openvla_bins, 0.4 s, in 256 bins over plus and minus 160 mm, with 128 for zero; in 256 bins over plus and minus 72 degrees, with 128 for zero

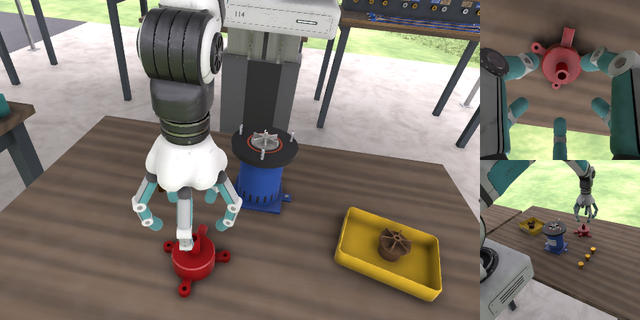R -77 84 460, -7 79 61, 63 51 -59, 84, tips 0 -50 147, 47 -15 147, 29 40 147, -29 41 147, -47 -16 147. Base. Camera 475, 7 -79 -60

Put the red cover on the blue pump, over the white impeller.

127 144 141 128 128 128 136 128 128 128 128 128 128 128 128 128 128 128 128 128 128 128 128 128 128
